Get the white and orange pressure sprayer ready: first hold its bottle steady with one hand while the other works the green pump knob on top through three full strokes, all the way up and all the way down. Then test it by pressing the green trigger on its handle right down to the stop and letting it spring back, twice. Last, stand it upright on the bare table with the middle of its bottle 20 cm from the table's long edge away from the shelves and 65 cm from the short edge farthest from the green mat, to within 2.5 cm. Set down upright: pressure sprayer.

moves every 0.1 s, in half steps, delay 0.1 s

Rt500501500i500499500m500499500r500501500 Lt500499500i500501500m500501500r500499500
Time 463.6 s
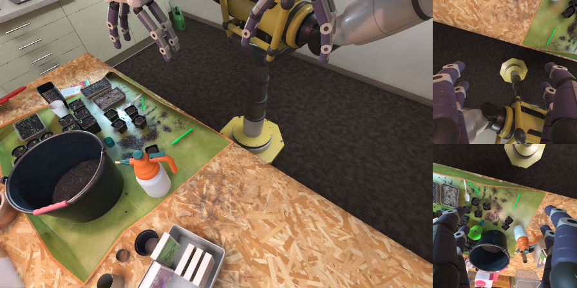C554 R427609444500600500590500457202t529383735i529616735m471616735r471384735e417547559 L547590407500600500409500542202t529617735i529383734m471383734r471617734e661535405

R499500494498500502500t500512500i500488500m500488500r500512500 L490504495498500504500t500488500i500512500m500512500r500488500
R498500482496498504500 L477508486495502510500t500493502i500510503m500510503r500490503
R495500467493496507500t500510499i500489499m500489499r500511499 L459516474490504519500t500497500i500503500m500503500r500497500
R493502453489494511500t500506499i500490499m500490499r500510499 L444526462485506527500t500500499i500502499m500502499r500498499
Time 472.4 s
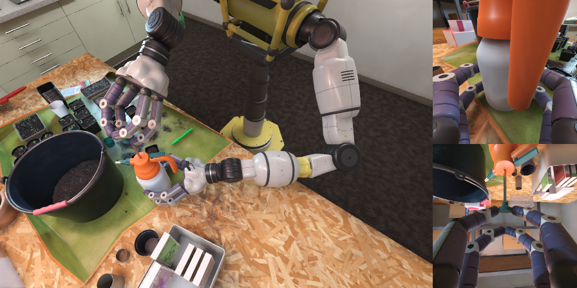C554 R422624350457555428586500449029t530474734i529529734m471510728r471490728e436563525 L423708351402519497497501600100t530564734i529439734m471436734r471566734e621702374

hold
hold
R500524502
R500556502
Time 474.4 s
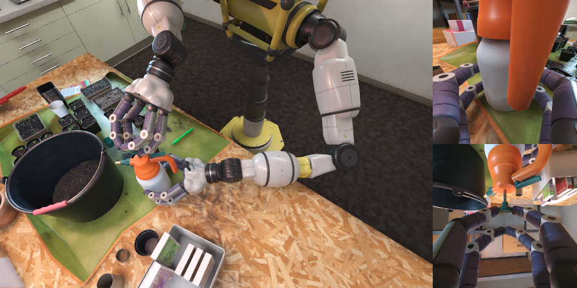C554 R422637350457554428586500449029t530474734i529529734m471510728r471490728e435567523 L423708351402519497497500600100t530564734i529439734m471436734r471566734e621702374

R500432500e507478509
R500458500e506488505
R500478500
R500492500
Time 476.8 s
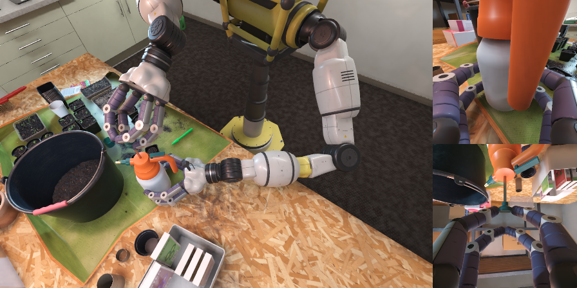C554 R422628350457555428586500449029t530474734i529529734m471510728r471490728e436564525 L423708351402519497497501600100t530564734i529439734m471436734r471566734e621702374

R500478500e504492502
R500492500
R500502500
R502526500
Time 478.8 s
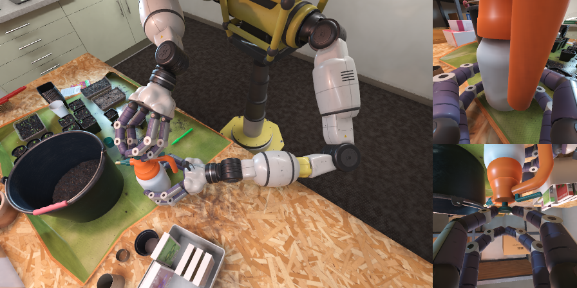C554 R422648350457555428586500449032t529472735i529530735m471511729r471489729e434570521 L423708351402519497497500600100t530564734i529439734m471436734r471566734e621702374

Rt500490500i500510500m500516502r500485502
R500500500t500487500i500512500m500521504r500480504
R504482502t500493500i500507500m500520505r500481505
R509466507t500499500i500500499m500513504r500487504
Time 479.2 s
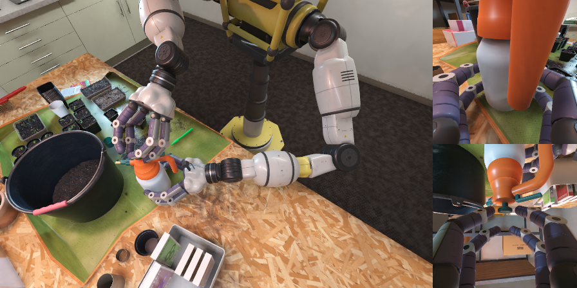C554 R422648350457555428586500449054t529461735i529540735m471528731r471473732e434570521 L423708351402519497497500600100t530564734i529439734m471436734r471566734e621702374

R526460519i500497500m500507502r500493502e508464517
R541468530r500496501e510458521
R550492537m500502500e510466517
R548518537e507478511
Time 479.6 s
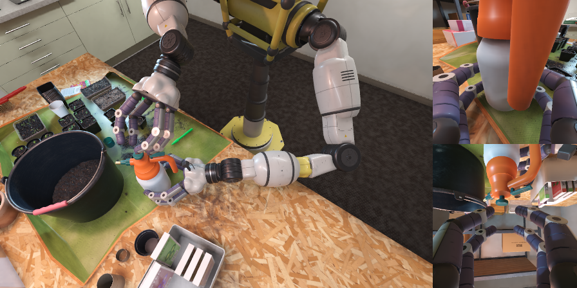C554 R428641354457554427586500449051t529462735i529539735m471537734r471463735e435564525 L423708351402519497497500600100t530564734i529439734m471436734r471566734e621702374

R534534524r500499500e504494502
R515536512e500504496
R504538502e499514492
R502536500e497516492
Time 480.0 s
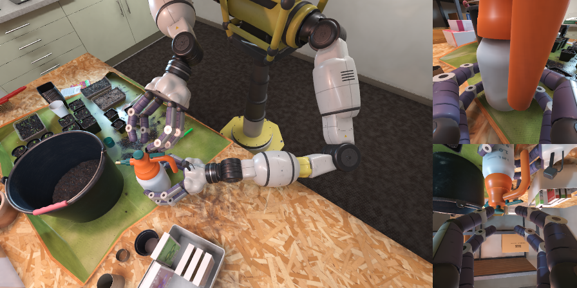C554 R434647359457554428586500449051t529462735i529538735m471538734r471462735e436562526 L423708351402519497497500600100t530564734i529439734m471436734r471566734e621702374

R502536500e497516492
R500538502e497514492
R498534500
R498532500i500502501
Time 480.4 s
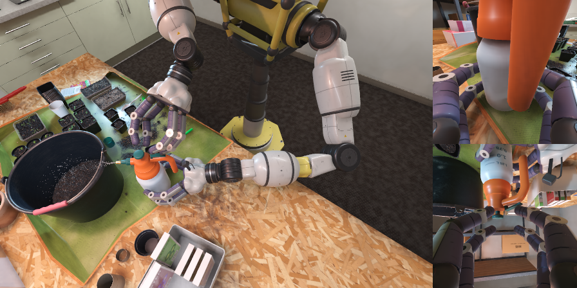C554 R434651359458553427586498449050t529462735i529537733m471538734r471462735e435564525 L422708351402518497497501600100t530564734i529439734m471436734r471566734e621702374

R496532500
Ri500502502
hold
Ri500502503
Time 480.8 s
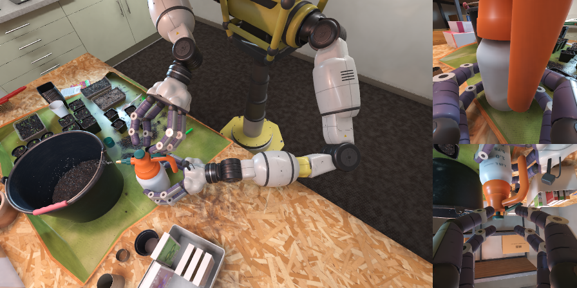C554 R434651359459554426586497449051t529462735i529538733m471538734r471462735e434564525 L422708352402518497497500600100t530564734i529439734m471436734r471566734e621702374

R496528498
R496512498
R498494498i500501503
R498482498
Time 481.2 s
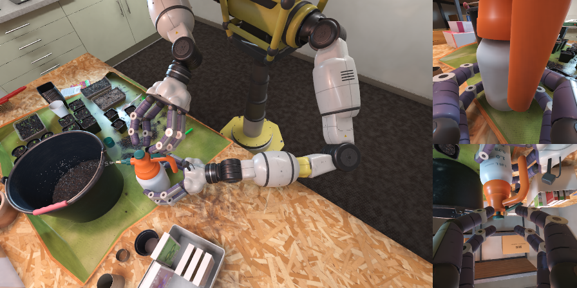C554 R434650359459554427586497449051t529462735i529538735m471538734r471462735e434564526 L422708351402518497497500600100t530564734i529439734m471436734r471566734e621702374

R500478498e516484500
R500486498
R500488500i500499499
R500498502i500499498
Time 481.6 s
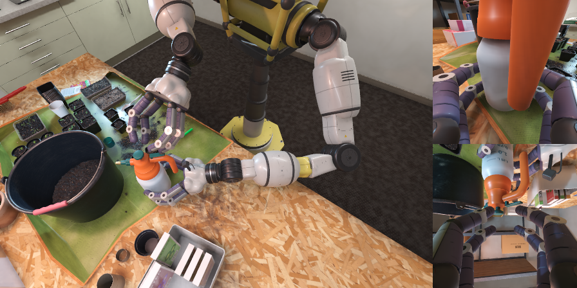C554 R434647359458555428586500449053t529462735i529540737m471538734r471462735e436562526 L423708351402519497497500600100t530564734i529439734m471436734r471566734e621702374

R498508500i500499498
R500522498 L500500500
R500530500
R500536500
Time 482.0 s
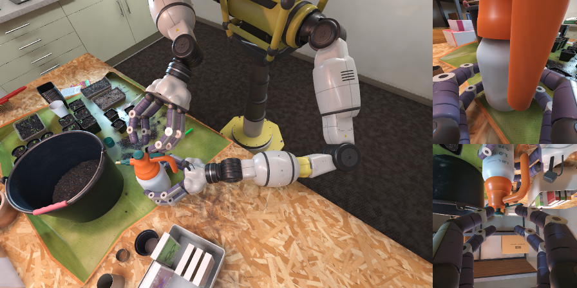C554 R434649359457555428586500449051t529462735i529538734m471538734r471462735e436563525 L423708351402519497497500600100t530564734i529439734m471436734r471566734e621702374

R500540500
R498536500e503510492
Ri500501502
hold
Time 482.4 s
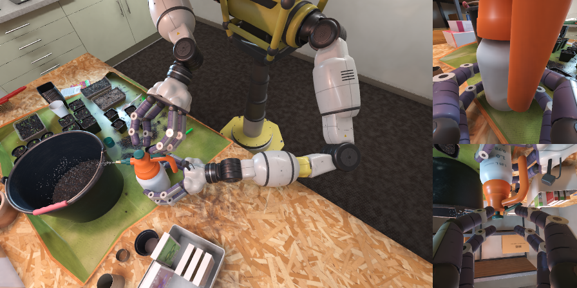C554 R434651359458553426586497449051t529462735i529538733m471538734r471462735e434564525 L422708351402518497497500600100t530564734i529439734m471436734r471566734e621702374

R496528500i500501503
R496512500
R496494498i500501503
R498478498
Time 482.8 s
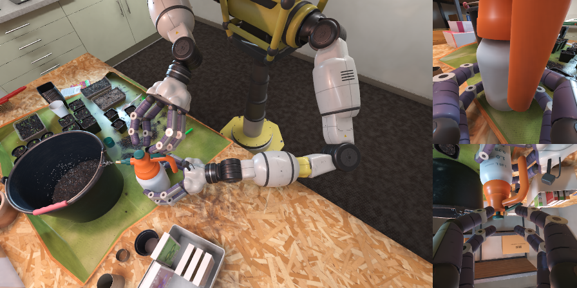C554 R434650359459554427586498450051t529462735i529538735m471538734r471462735e434564526 L422708351402518497497500600100t530564734i529439734m471436734r471566734e621702374

R500468500 L504500498
R500466498e514482503
R498466498i500500499e512482505
R500478500i500499499e508488505
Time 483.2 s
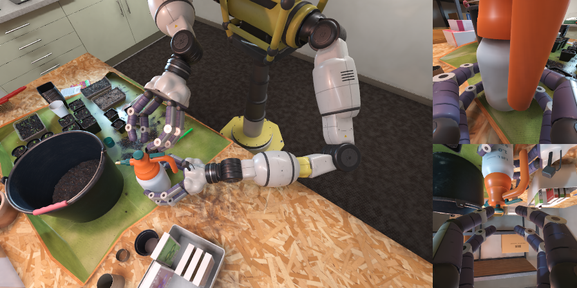C554 R434644359458555428586500449052t529462735i529539736m471538734r471462735e435562526 L423708351402519497497500600100t530564734i529439734m471436734r471566734e621702374

Ri500499499 L500500500
hold
hold
R497476506
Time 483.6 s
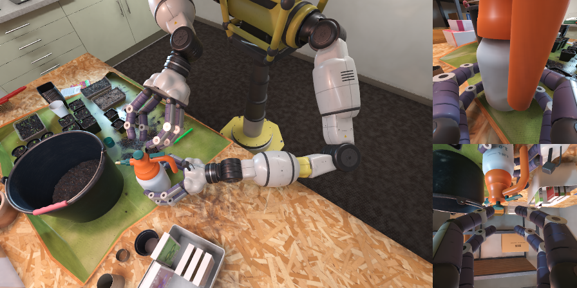C554 R434642359457555428586500449051t529462735i529538735m471538734r471462735e436560527 L423708351402519497497500600100t530564734i529439734m471436734r471566734e621702374

R496452516
R490436539e487458545
R486440561e479448562
R480448578e470446575 L500496500
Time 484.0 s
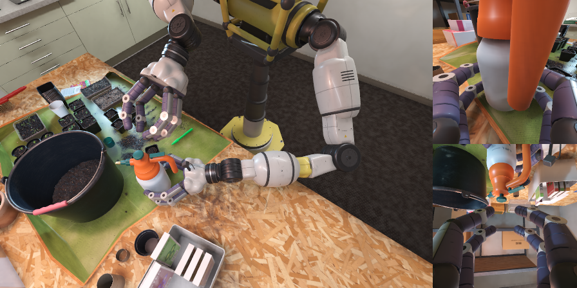C554 R433633364457554428586500449051t529462735i529538735m471538734r471462735e435555531 L423708351402519497497500600100t530564734i529439734m471436734r471566734e621702374

R479460588e463452581 L500490500
R476474594e461460582 L500478500
R476484594e465466581 L500464500
R476490590e468472577 L500458500
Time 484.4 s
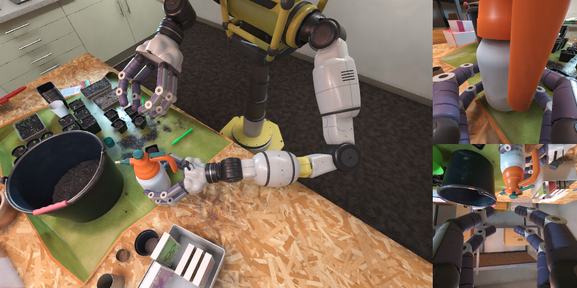C554 R428625383457553427586500450051t529462735i529538735m471538734r471462735e428545548 L423706351402519497497500600100t529564734i529439734m471436734r471566734e621702374

R479492580e473476568 L500456502
R484498561e481484550 L500464500
R490500541e490488533 L500476500
R494502521 L500490500
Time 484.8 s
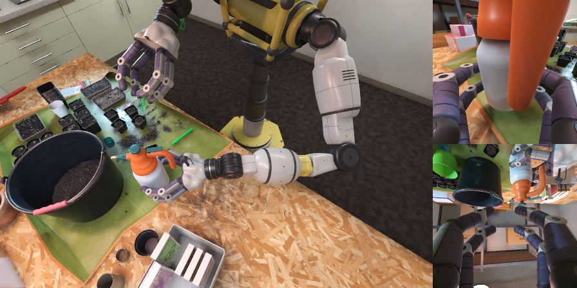C554 R424623398458553427586500450051t529462735i529538735m471538734r471462735e422540563 L423699351402520497497500600100t529564734i529439734m471436734r471566734e621700373

hold
hold
hold
R502500502 L521496494
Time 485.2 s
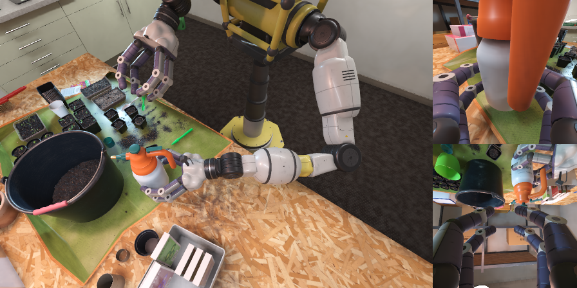C554 R424623399457554428586500449051t529462735i529538735m471538734r471462735e421539565 L423698351402519497497500600100t529564734i529439734m471436734r471566734e620700373

L544496485
L575494474
L596494468500500500500
L604492465500498500500
